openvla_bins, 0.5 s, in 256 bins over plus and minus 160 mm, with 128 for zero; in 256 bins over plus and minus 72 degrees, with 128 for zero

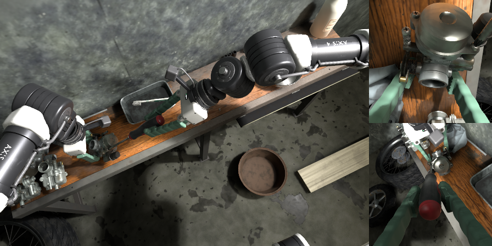R -86 5 666, -76 40 51, -6 -82 57, 26. L -296 86 816, 2 38 93, 21 90 -37, 42. Camera 805, -5 -37 -93

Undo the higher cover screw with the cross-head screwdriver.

133 126 124 176 104 96 1 128 128 128 128 128 128 69
